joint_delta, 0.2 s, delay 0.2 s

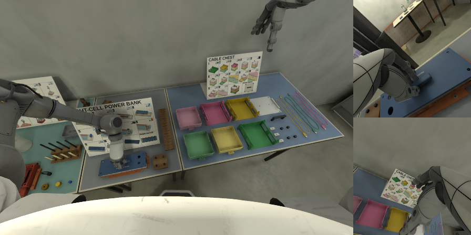R joints 69 72 -35 100 -107 89 -141, 630 -293 555, 0 0 -100, 100 0 0, 104, tips 9 -10 133, 25 112 135, 6 113 135, -11 113 131. L joints 63 55 -121 88 -55 60 29, 334 301 52, -13 -6 -99, 97 18 -14, 9, tips 16 -37 134, 25 -63 136, 7 -62 135, -11 -47 60. Torso joints 878. Base. Camera 128 1 785, 57 1 -82, 1 -100 0

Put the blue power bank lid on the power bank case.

Rt500500500m500500500 L516503478536469440543491t499488496i499505498m499506498r500501500 B500500500
